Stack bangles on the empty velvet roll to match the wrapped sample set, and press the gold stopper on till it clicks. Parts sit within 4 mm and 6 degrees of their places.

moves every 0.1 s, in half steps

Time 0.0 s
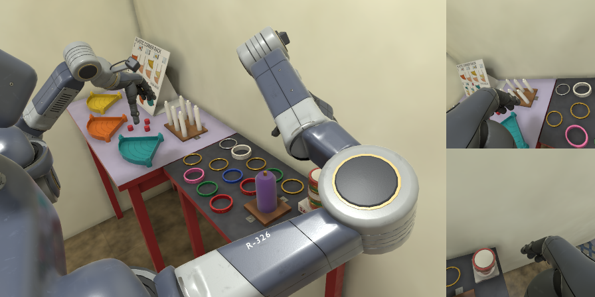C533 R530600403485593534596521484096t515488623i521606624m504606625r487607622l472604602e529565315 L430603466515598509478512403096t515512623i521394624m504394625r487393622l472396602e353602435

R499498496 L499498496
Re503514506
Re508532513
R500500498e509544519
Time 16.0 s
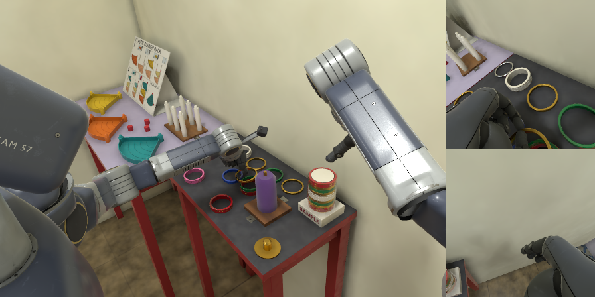C533 R552600376485593534596521484096t515488623i521606624m504606625r487607622l472604602e553573292 L497670469522597504522499403000t517464606i519448608m507456566r490458558l478459553e417628411

L516516486499500508500
L510518488499500506500
L505514491
L499510496r500500501
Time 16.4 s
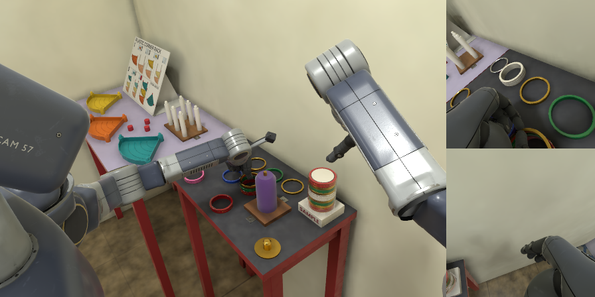C533 R553600376485593534596521484096t515488623i521606624m504606625r487607622l472604602e553573292 L499673467518598503522499403000t518464606i519448608m507456566r490458558l478459553e421628411

Lt500499500i500501500r500500501
L500502498t500501500i500499500r500500499
Lt500502500i500498500r500500499
Lt500504500i500496499
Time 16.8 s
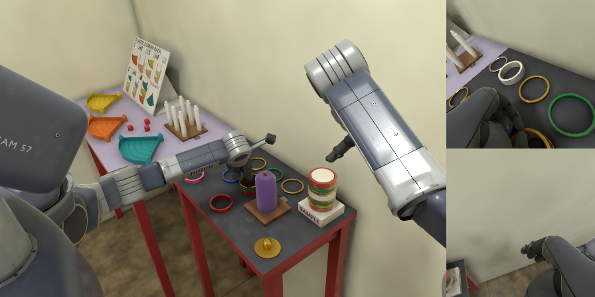C533 R552600376485593534596521484096t515488623i521606624m504606625r487607622l472604602e553573292 L499674467518598503522499403000t517464606i519447608m507456566r490459559l478459553e421629411

Lt500505500i499495500
Li499492500m500501504r500500502l500500502
Lt500501500m500501505r500500504l500500503
L500496498m499500506l501502505
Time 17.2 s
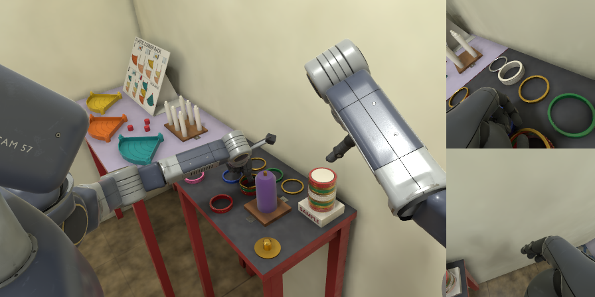C533 R552600376485593534596521484096t515488623i521606624m504606625r487607622l472604602e553573292 L499674467518598503522499403007t517469606i518439608m507457570r490459560l478459555e421629411

L504482499500502500500r500499503
L511470505500504500500m500500503r500500502l501501503
L535478519502512498500r500500502e528474510
L559496534503518493500m500500501e547476505
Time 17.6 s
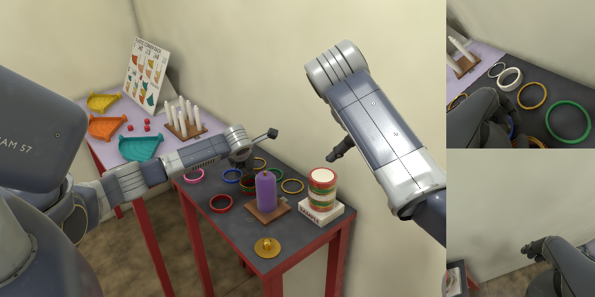C533 R552600376485593534596521484096t515488623i521606624m504606625r487607622l472604602e553573292 L503671469519598503518499402006t517468606i518438608m507457574r490459564l479461559e424626412

L568506541503520493500r500501501e559476500
L566510539501520494500r500501501
L553506531501516494500
L535502519503512495500r500501501
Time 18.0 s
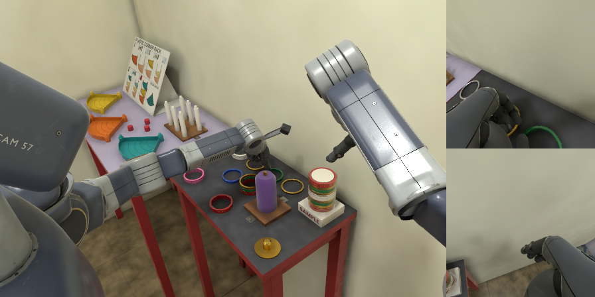C533 R553600376485593534596521484096t515488623i521606624m504606625r487607622l472604602e553573292 L517673478523597500504499400007t517468606i518438608m506457574r490459565l479461559e436621412

L517500508
hold
L498498498500500498500
hold
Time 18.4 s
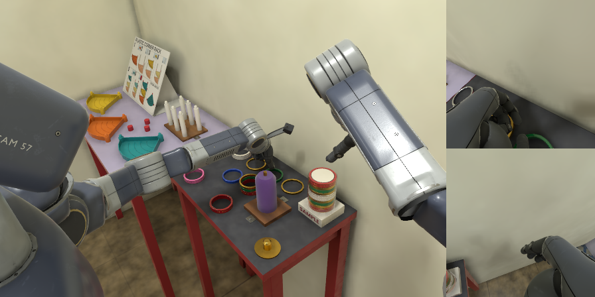C533 R552600376485593534596521484096t515488623i521606624m504606625r487607622l472604602e553573292 L519673479524597500501500400007t517468606i518438608m506457574r490460566l479461559e438620411

hold
L500514498
L498530498
L497534496
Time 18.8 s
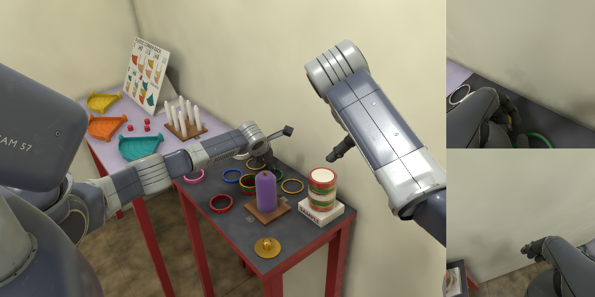C533 R552600376485593534596521484096t515488623i521606624m504606625r487607622l472604602e553573292 L519676479524597500501500400007t517468606i518438608m506457574r490460566l479461559e439621410

L497528496t500496500i500504500
L500516498t500495500i500505500
L500508498i500505500
Li501505500
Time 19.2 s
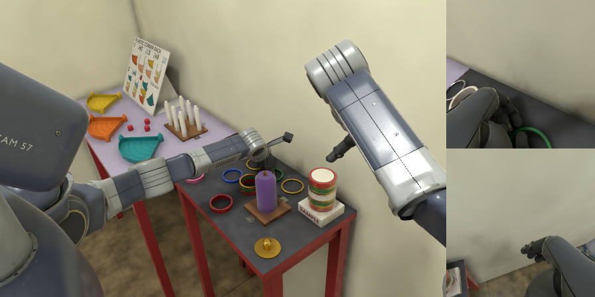C533 R552600376485593534596521484096t515488623i521606624m504606625r487607622l472604602e553573292 L519681479524597500501500400000t517464606i518442608m506457574r490460566l479461559e440623409

Li501505500
Lt500499500i501505500
Lt500498500i500504500
L497500496t500502500i500501500
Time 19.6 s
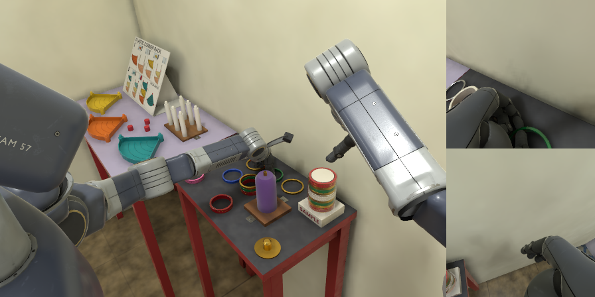C533 R552600376485593534596521484096t515488623i521606624m504606625r487607622l472604602e553573292 L519681479524597500501500400000t517463606i519447608m506457574r490460566l479461559e440623409

L497494496t500499499i500502498m500500499r500500499
L497482496t501497498i501504497m500500497r500500497l500500498
L498456498500498500500t501495497l501500497
L495434497t500498499i500502499m500500497r500500497e492476513
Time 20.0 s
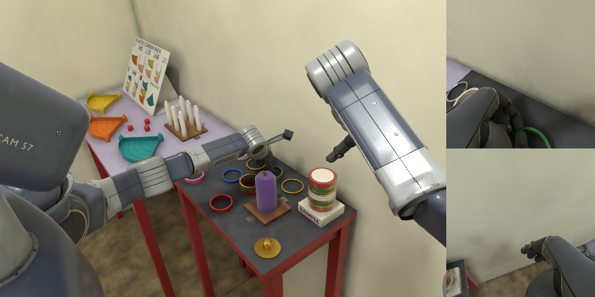C533 R553600376485593534596521484096t515488623i521606624m504606625r487607622l472604602e553573292 L519677479524597500502500400000t518463605i519448607m506456572r490460564l479461558e439622410

L476424485500496500500m500500497r500500497l501500498e466480519
L450432475500494500500m500500497l500500498e440494519
L424464466500494500500t500498499m500500497r500499498e421518509
L412498462500494500500t501497499i501503499m500500497r500499498l500499498e415534498
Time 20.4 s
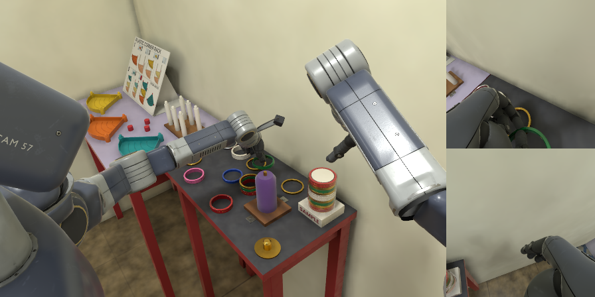C533 R553600376485593534596521484096t515488623i521606624m504606625r487607622l472604602e553573292 L512664476524597502505501400000t517463605i519448607m506456569r490460561l479461555e426621414

L424514466t501496499r500499498e430534492
L448516473498496500500t501496498i501504498m500500497r500499498l500499498
L473510484t500495498r500499498l500499498
L493502493t500497499i500503499m500499498
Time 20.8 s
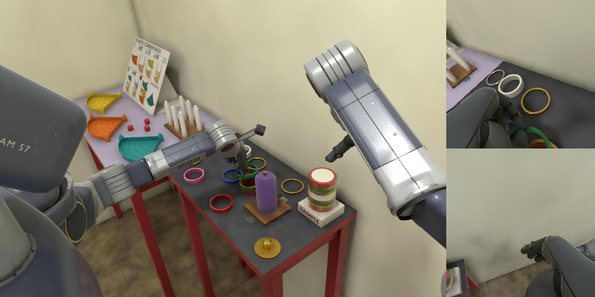C533 R552600376485593534596521484096t515488623i521606624m504606625r487607622l472604602e553573292 L498667469525597502509500400000t518463606i520448608m506456565r490459558l478459553e414627412

Lt500498499i500502499m500499500r500499499
Lm500500501r500499500l500500501
L499498496m500500502r500500501
L505504491505500503500
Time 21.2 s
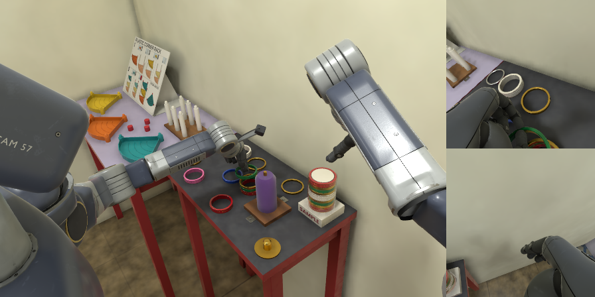C533 R552600376485593534596521484096t515488623i521606624m504606625r487607622l472604602e553573292 L498667469524597502509500400000t517463606i519448608m506456565r490458558l478459553e414627411

L512512486509500507500
L514516486507500507500
L508518489505500505500
L503516493504500501500
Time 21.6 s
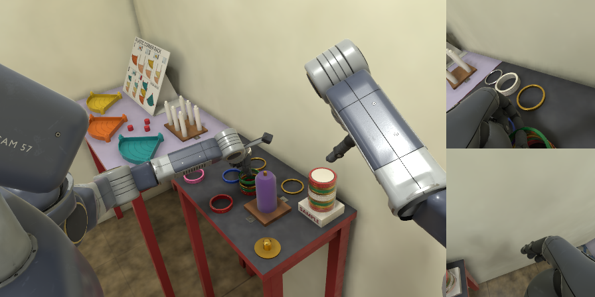C533 R553600376485593534596521484096t515488623i521606624m504606625r487607622l472604602e553573292 L500670467520598507508505400000t517463606i519448608m506456566r490458559l478459553e417629411

L499512496t500499499m500500501r500500501
Lt500499500i500501500r500500501
L498502498t500501500i500499500m500500499r500500499
Lt500502500i500498500m500500499r500500499
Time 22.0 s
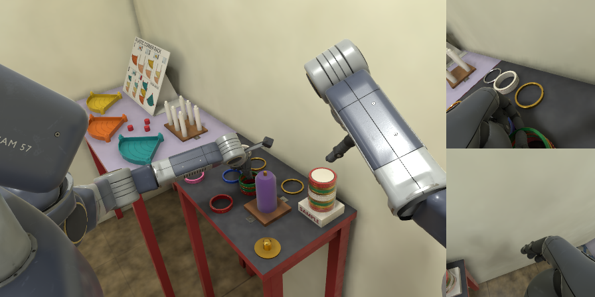C533 R552600376485593534596521484096t515488623i521606624m504606625r487607622l472604602e553573292 L500672467520598508508506401000t517464606i519447608m506456566r490458559l478459553e417630410

Lt500504500i500496499
Lt500505500i499495500
Li499492500m500501504r500501503l500500502
Lt500502500m500500506r500502503l500500503
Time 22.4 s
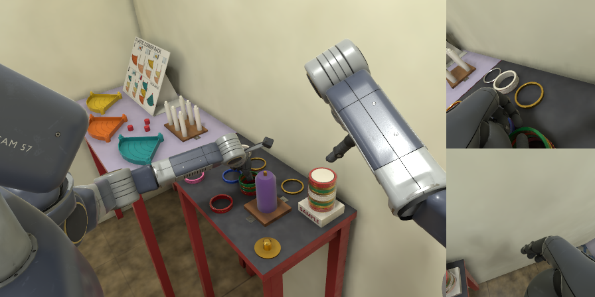C533 R552600376485593534596521484096t515488623i521606624m504606625r487607622l472604602e553573292 L500673467520598508508506401004t517468606i519443608m506456566r490459558l478459553e417630410

L499494496m500500506r500502504l501502505
L501480496m500500505r500501503l501502503
L508466497500502500500l501501503
L540474494499506504500r500500502e542470514
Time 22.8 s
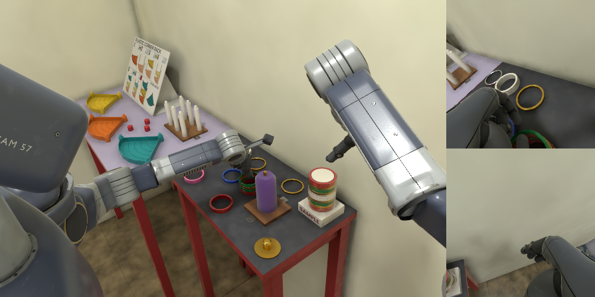C533 R552600376485593534596521484096t515488623i521606624m504606625r487607622l472604602e553573292 L501669467520598507508506400007t517469606i518438608m506456573r491461563l479461558e417628411

L573490490495508509500
L589502487495510511500
L591508487495510511500r500499501
L587512488497510510500
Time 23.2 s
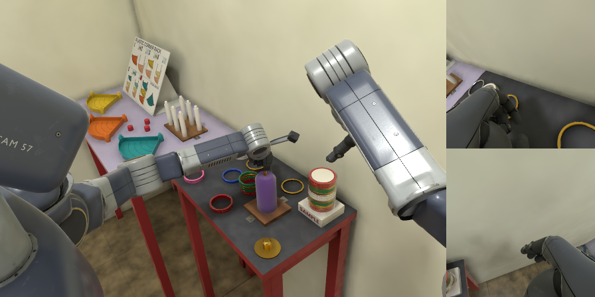C533 R553600376485593534596521484096t515488623i521606624m504606625r487607622l472604602e553573292 L518669465513599502501502400007t517469606i518437608m506456574r491461565l479461559e436621411

L581514486497510508500
L561514489497508507500
L539512492499504504500
L518506495500502502500
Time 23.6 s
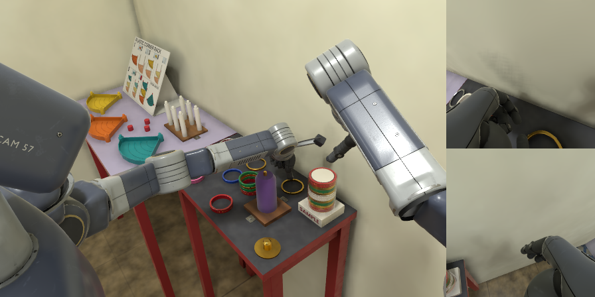C533 R553600376485593534596521484096t515488623i521606624m504606625r487607622l472604602e553573292 L532673463507600499495499400007t517469606i518437608m506456574r491460566l479461559e453617406

L504500497
hold
hold
hold
hold
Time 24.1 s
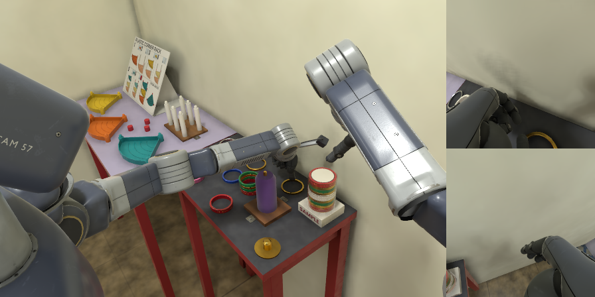C533 R552600376485593534596521484096t515488623i521606624m504606625r487607622l472604602e553573292 L533673463507600499495500400007t517469606i518437608m506456574r491460566l479461559e454616405

L498516498
L498530498
L498534498
L498526498t500496500i500504500
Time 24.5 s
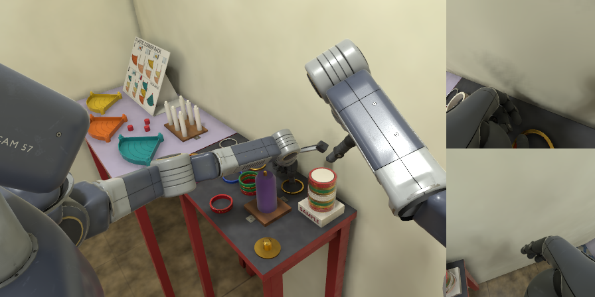C533 R553600376485593534596521484096t515488623i521606624m504606625r487607622l472604602e553573292 L533678464507600499494500400007t517469606i518437608m506456574r491460566l479461559e456618404

L497516496i500505500
L497508496t500496500i500505500
Li500505500
Lt500498500i500505500
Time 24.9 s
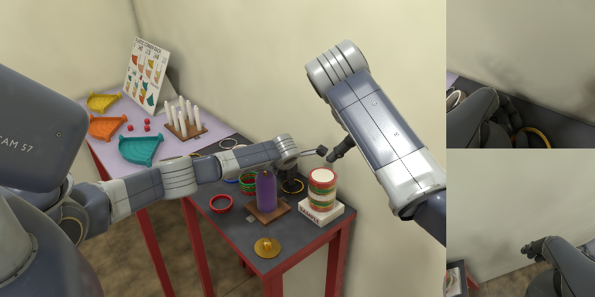C533 R552600376485593534596521484096t515488623i521606624m504606625r487607622l472604602e553573292 L533681464507600500494500400000t517465606i518443608m507456574r491460566l479461559e456619403

Lt500498500i500505500
Lt500498500i500504500
Lt500502500i500500501
L497494496t500500499i500501499
L495486497t501497498i501503498m500500497r499500498l500500498
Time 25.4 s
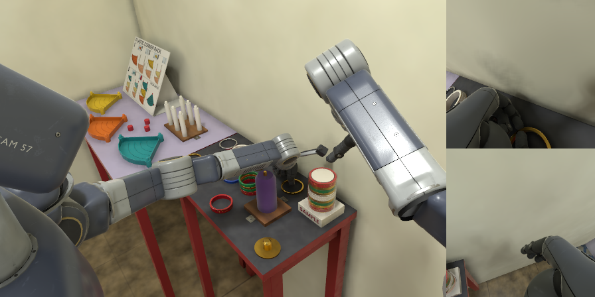C533 R553600376485593534596521484096t515488623i521606624m504606625r487607622l472604602e553573292 L533681463507600499494500400000t517464606i519446608m507456574r491460566l479461559e456619403

L486468500t501494497i501506496r500500497
L474450500500496500500m500500497r500500497l501500497e467486525
L449438499500494500500t501495498i501505498m500500497r500500497
L429434500500492500500m500500497r500500497l501500498
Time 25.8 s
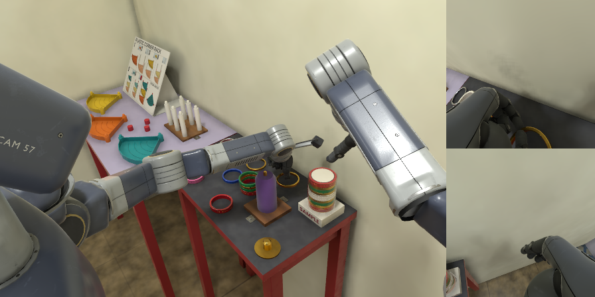C533 R553600376485593534596522484096t515488623i521606624m504606625r487607622l472604602e553573292 L527671463507600500497500400000t518463605i519448607m507456570r490460562l479461556e448617408

L415444502500490500500m500500497r500500497l500500498
L409458503500490500500t501494497i501505497m500500497r500500497l500500498
L405480501500490500500
L405498501498490500500m500500497r500499498l500499498e422518507
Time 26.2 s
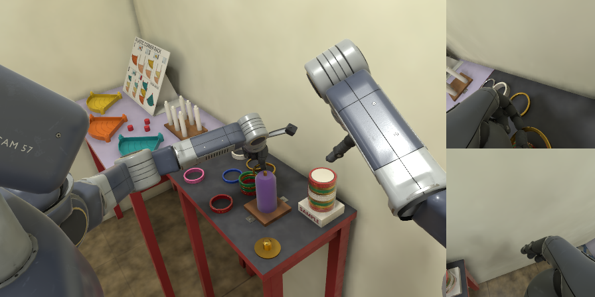C533 R552600376485593534596521484096t515488623i521606624m504606625r487607622l472604602e553573292 L508663464507600501504501400000t518463606i520448607m507456566r491460559l479461554e430620414

L423508501498492500500e440514503
L447510499
L473506498500498502500m500499498r499499499l500499498
hold
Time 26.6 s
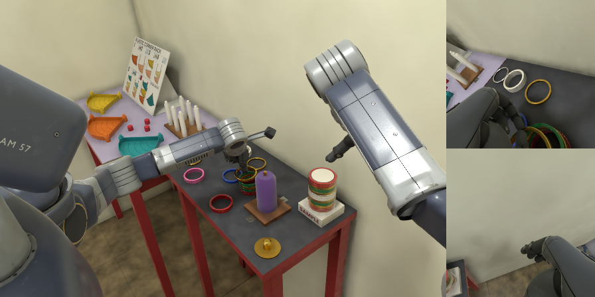C533 R552600376485593534596521484096t515488623i521606624m504606625r487607622l472604602e553573292 L496665464507600501508500400000t518463606i520448607m507456564r490459557l479459552e419623414

L500498498
Lr500499499
L500498500
L507504505501500504500
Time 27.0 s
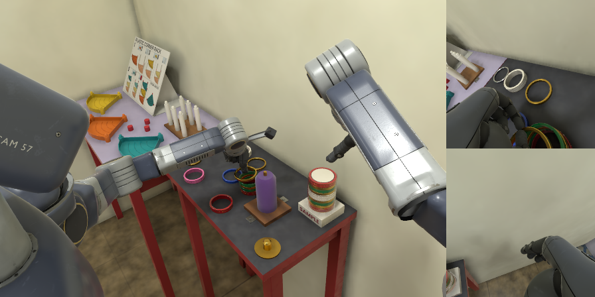C533 R553600376485593534596521484096t515488623i521606624m504606625r487607622l472604602e553573292 L496665465507600501508500400000t518463606i520448607m507455563r490458556l478459551e419623414

L516512512501500508500
L516516510
L509516505503500504500
L502514502
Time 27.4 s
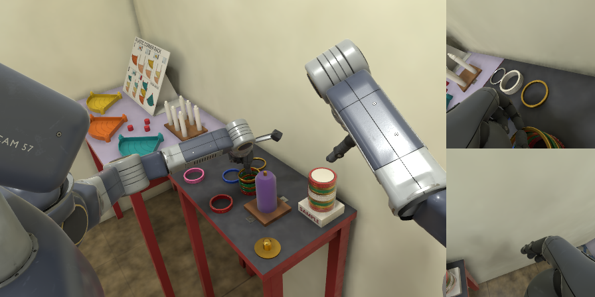C533 R553600376485593534596521484096t515488623i521606624m504606625r487607622l472604602e553573292 L499668467502600501508501400000t518463606i520448607m507455563r490458556l478459551e424622413

L500510498t500495498i500504498r500499500
Lt500498499i500501499
L500502498t500501500i500499500r500501500
Lt500502500i500498500r500501500
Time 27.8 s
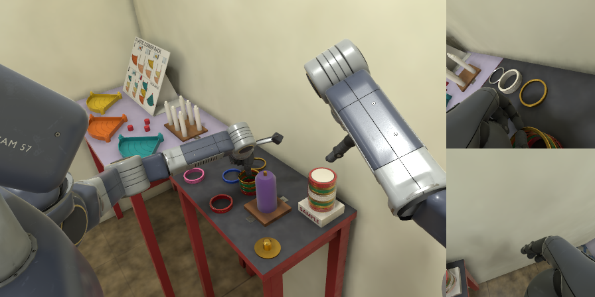C533 R552600376485593534596521484096t515488623i521606624m504606625r487607622l472604602e553573292 L499670467502600502508502400000t518463606i519447608m507455563r490458556l478459551e425623413

Lt500504500i500497500
Lt500505502i500496500
Lt500505501i499492500m500501505r500500503l500500503
Lt500502500m500502507r500501504l500501503
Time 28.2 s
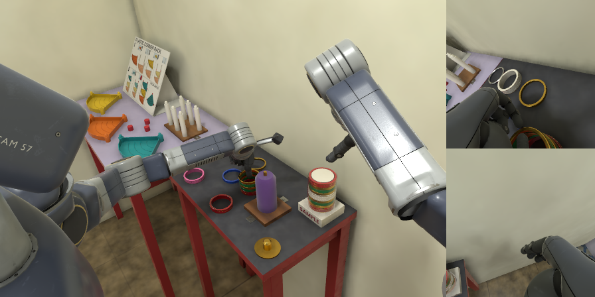C533 R552600376485593534596521484096t515488623i521606624m504606625r487607622l472604602e553573292 L499670467502600502508502400005t517469607i519442608m507456564r490458557l478459551e425623413

Lm500502508r500501507l501502506
L500496498m500500506l500501504
L500480498m499499504r500500504l500500503
L502464502500498498500l500500502
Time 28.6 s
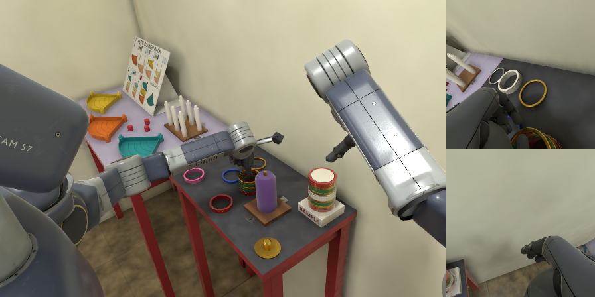C533 R552600376485593534596521484096t515488623i521606624m504606625r487607622l472604602e553573292 L499668467502600502508502400007t517469606i518438608m506457573r490460564l478460557e425623413

L515464522501492490500m500500502r500500502
L531480544501488482500m500500501e531480502
L531512544503486477500l500500501e528494498
L523538533503486477500
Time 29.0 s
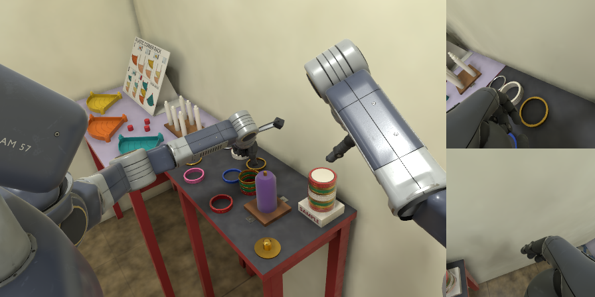C533 R553600376485593534596521484096t515488623i521606624m504606625r487607622l472604602e553573292 L505665475513599503516501401007t517469606i518438608m506457574r490460566l478461559e429620414

L513544518501490482500
L503534508502492486500
L500518500
hold
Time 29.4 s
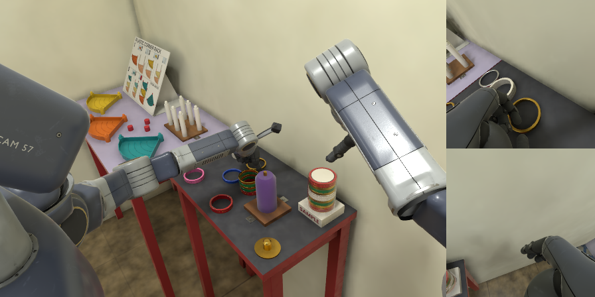C533 R552600376485593534596521484096t515488623i521606624m504606625r487607622l472604602e553573292 L507673478523597505522500402007t517469606i518438608m506457574r490459566l478461559e430624412

hold
hold
L499514508
L499528518
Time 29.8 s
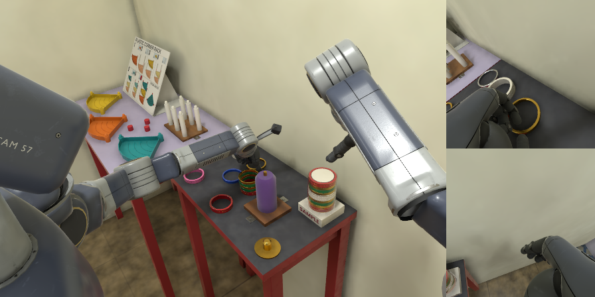C533 R552600376485593534596521484096t515488623i521606624m504606625r487607622l472604602e553573292 L507675480523597505522500402007t517469606i518438608m506457574r490459566l478461559e431624412

L500532512
L500528502t500496500i500504500
L500518498t500495500i500505500
L498508498i500505500
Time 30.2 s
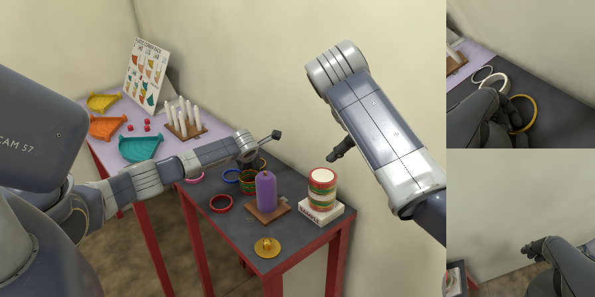C533 R553600376485593534596521484096t515488623i521606624m504606625r487607622l472604602e553573292 L507681481523597505522500402001t517465606i518441608m506457574r490459566l478460559e433625411

Li500505500
Li501505500
L499502496t500499500i501505500
Lt500498500i501505500
